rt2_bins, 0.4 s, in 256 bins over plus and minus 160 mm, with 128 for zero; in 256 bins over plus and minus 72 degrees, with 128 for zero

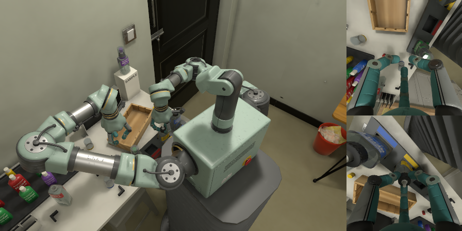R 331 11 1000, -1 -2 -100, -41 91 -1, 22, tips 0 -17 147, 16 9 147, -18 10 146. L 362 220 1088, 0 -1 -100, -47 -88 1, 24, tips 0 20 147, 17 -10 146, -17 -10 146. Base. Camera -264 428 1958, 50 -40 -77, -64 -77 -2

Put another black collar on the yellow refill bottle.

0 128 128 129 129 128 106 243 128 128 128 128 128 128 128 128 128 128 128 128 128 128 128 212 128 128 128 128 128 128 128 128 128 128 128 128
